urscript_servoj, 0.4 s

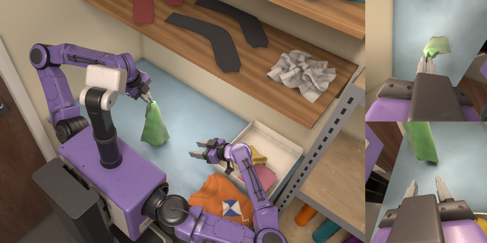R joints 96 76 83 127 -23 -62 -48, 377 -101 162, -11 84 -53, 99 13 0, 48. L joints 153 55 78 130 -25 -102 18, 342 128 321, 37 -13 -92, -93 -5 -36, 4. Torso joints 641. Base. Camera -241 -493 1189, 51 39 -76, 64 -77 4
servoj([1.6757, 1.3205, 1.4456, 2.2236, -0.3999, -1.0747, -0.8426]) # right
rq_move(124) # right
servoj([2.6660, 0.9605, 1.3536, 2.2698, -0.4295, -1.7851, 0.3084]) # left
rq_move(244) # left
set_torso([0.641])
set_base([0.000, 0.000, 0.0000])

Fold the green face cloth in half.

rq_move(238) # left
set_base([0.000, 0.000, 0.0004])
